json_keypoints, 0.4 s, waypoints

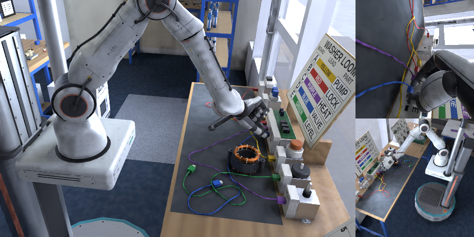R 678 307 903, 73 2 -69, 0 100 3, 10, tips 21 44 177, 22 85 179, 10 64 88, -14 61 79, -31 59 72. Base. Camera 436 -713 1555, -9 85 -52, 99 12 3
{"arm": {"points": [591.3, 304.9, 985.9, 678.3, 292.6, 902.8, 678.4, 322.2, 903.8], "thumb": [21.0, 44.1, 176.6], "index": [22.4, 85.4, 178.6], "middle": [9.7, 64.5, 88.4], "ring": [-14.4, 61.5, 78.9], "little": [-31.1, 59.3, 71.7]}, "base": [0.0, 0.0, 0.000]}

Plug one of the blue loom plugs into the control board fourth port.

{"arm": {"points": [585.8, 303.7, 994.9, 672.8, 292.6, 911.8, 672.7, 321.4, 912.9], "thumb": [21.0, 44.7, 176.6], "index": [21.4, 85.7, 178.1], "middle": [9.6, 64.1, 88.8], "ring": [-14.0, 61.7, 78.6], "little": [-30.3, 58.9, 72.3]}, "base": [0.1, -0.3, 0.000]}
